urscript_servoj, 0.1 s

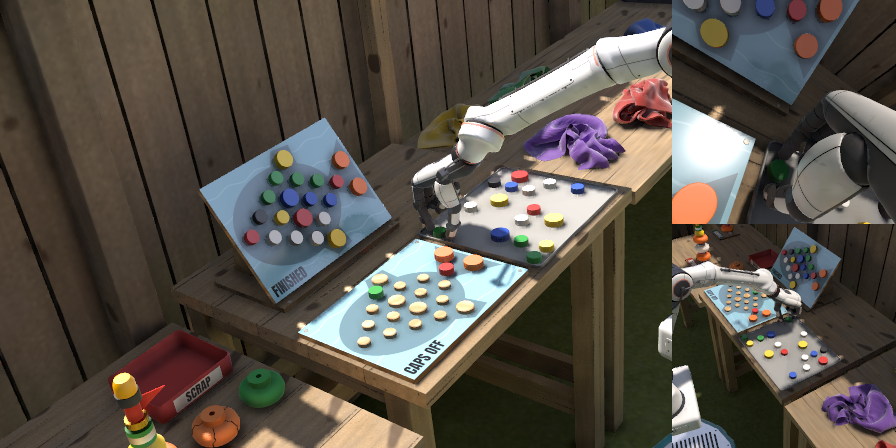R joints -26 21 99 -37 32 35, 680 265 846, 0 0 -100, 100 8 0, 21, tips 21 37 177, 21 97 178, 9 62 105, -14 57 94, -30 55 85. Torso joints 374. Base. Camera -575 1289 1764, 75 -46 -47, -58 -80 -16
servoj([-0.4472, 0.3732, 1.7237, -0.6412, 0.5563, 0.6049])
rq_move(215)
set_thumb([0.021, 0.037, 0.177])
set_index([0.021, 0.097, 0.178])
set_middle([0.009, 0.062, 0.105])
set_ring([-0.014, 0.057, 0.094])
set_little([-0.030, 0.055, 0.085])
set_torso([0.374])
set_base([0.000, 0.000, 0.0000])

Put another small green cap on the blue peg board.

servoj([-0.4466, 0.3803, 1.7183, -0.6404, 0.5546, 0.6049])
rq_move(216)
set_thumb([0.021, 0.037, 0.176])
set_index([0.022, 0.097, 0.178])
set_ring([-0.014, 0.058, 0.094])
